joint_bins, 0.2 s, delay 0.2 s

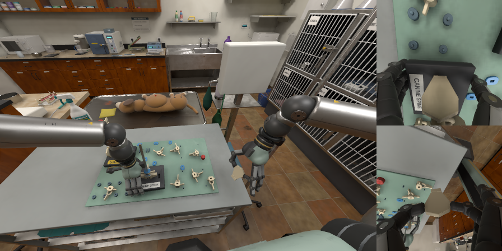R joints 121 77 -121 130 -72 27 -52, 349 -266 150, -17 40 -90, -95 -30 4, 40, tips 0 -33 130, 23 78 145, 0 25 131, -23 83 143. L joints 107 33 -126 116 -60 1 -12, 456 170 37, 1 0 -100, 100 -2 1, 114, tips 0 67 145, 23 -65 147, 0 -65 147, -23 -64 147. Torso joints 782. Base. Camera 138 -15 636, 73 -13 -67, -18 -98 0

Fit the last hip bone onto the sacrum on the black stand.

128 128 128 128 128 128 128 52 128 128 128 128 128 128 128 128 128 128 128 128 125 130 128 126 133 128 122 201 128 128 128 128 128 128 128 128 128 128 128 128 128 128 128 128
